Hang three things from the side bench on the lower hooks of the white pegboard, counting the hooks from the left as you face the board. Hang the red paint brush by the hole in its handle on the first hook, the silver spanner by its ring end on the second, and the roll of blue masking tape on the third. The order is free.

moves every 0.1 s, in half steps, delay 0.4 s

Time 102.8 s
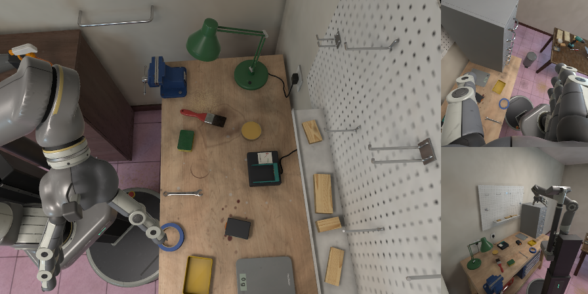C570 R442635256513568428405487470152t500408676i530590678m500590678r470590678e345620276

hold
R500494500
R500480500e500482500
R499466498e500464500
R499454498e500458500
R500452500e503460501
R500456500e503460501
R500460500e500460500
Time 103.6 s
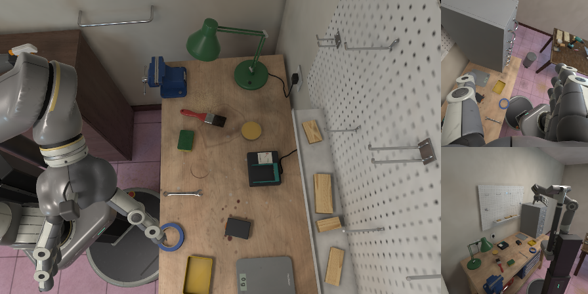C570 R442631256513568428405487471152t500408676i530590678m500590678r470590678e345616276

R500468500e497460499
Re495470498
R500498500
hold
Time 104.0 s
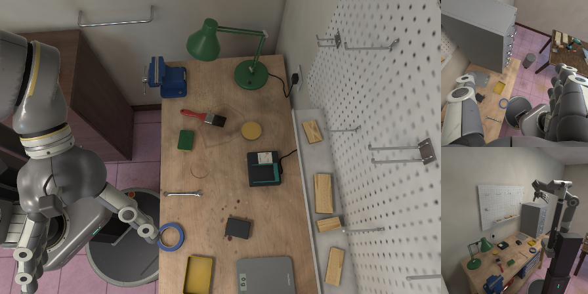C570 R442620256513568428405487470152t500408676i530590678m500590678r470590678e345607276

hold
hold
hold
Ri500504498r500504498
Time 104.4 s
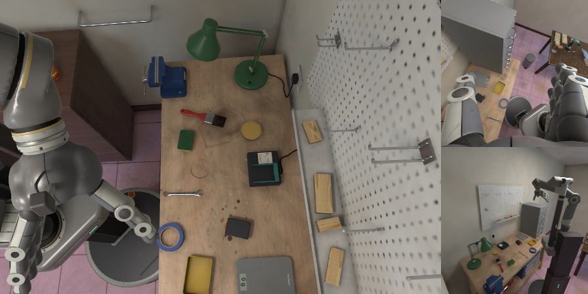C570 R442619256513568428405487470152t500408676i530590678m500590678r470590678e345604276

Ri500515493r500515493
Ri500524487r500524487
Ri500528483r500528483
Ri500522484r500522484
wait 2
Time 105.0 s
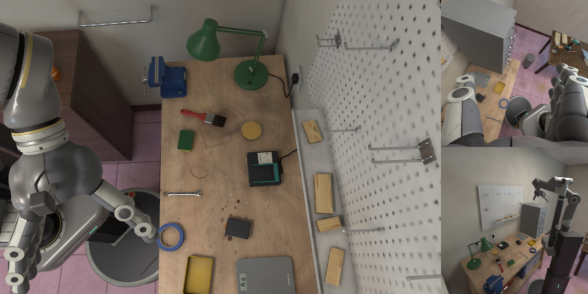C570 R442619256513568428405487470152t500408676i530598675m500590678r470598675e345604276

Ri500505496r500505496
Rt500503500i500504497m500498500r500504497
R503506501500496504500t500511500m500489500
R506514504499490512500t500512500m500488500
R511524504497482521500t500508500m500495500
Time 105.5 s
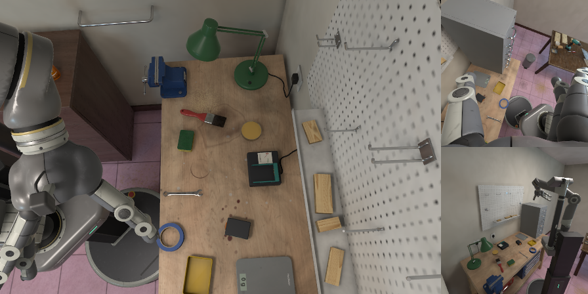C570 R442619256513568428405487470152t500407676i530621660m500590678r470621660e345604276

R514530506497478526500t500507502i500499500m500489503r500499500
R517532507498476528500t500500499i500501498m500498499r500501498
R517534507498476528500t500501499m500498499
R516534505498476528500t500501499
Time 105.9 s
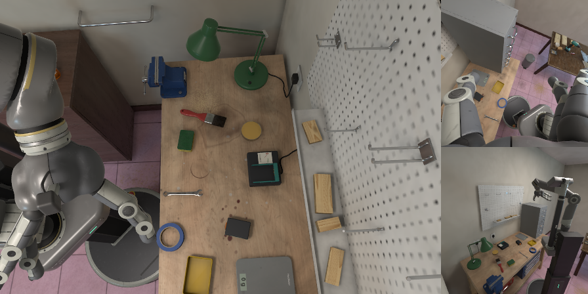C570 R443621257512568428408480466138t500418677i530623658m500579679r470623658e346604276

R516532505498476528500t500508502i500503497m500488502r500503497
R515534508498476528500t500501500i500505495m500501500r500505495
R515534508498476528500i500505496r500505496
R514532506498476528500i500508492r500508492
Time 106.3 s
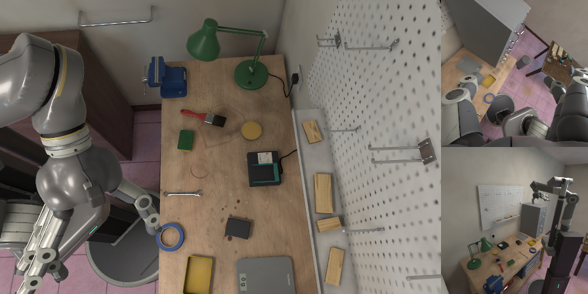C570 R446628258511569429423461450132t500420676i530619662m500576679r470619662e349603276

R514534506498476528500t500498499i500505496m500503499r500505496
R514534506498474528500i500505496r500505496
R514534506500474527500
R513534507500476527500i500502498r500502498
